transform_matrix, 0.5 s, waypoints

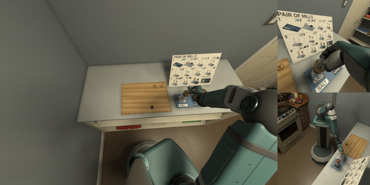R 495 390 183, -6 45 -89, 99 13 0, 19, tips 15 30 125, 24 63 126, 7 64 125. Base. Head 62 62. Camera -30 230 885, 22 42 -88, 88 -47 0
matrix: -0.115 0.992 -0.056 0.495 0.881 0.128 0.455 0.390 0.458 0.003 -0.889 0.183; gripper: 0.019; thumb: 0.015 0.030 0.125; index: 0.024 0.063 0.126; middle: 0.007 0.064 0.125
base: 0.000 0.000 0.000
head: 1.083 1.081

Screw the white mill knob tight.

matrix: -0.328 0.941 -0.084 0.494 0.905 0.338 0.258 0.391 0.271 0.009 -0.963 0.182; gripper: 0.021; thumb: 0.015 0.027 0.125; index: 0.024 0.066 0.125; middle: 0.007 0.066 0.125
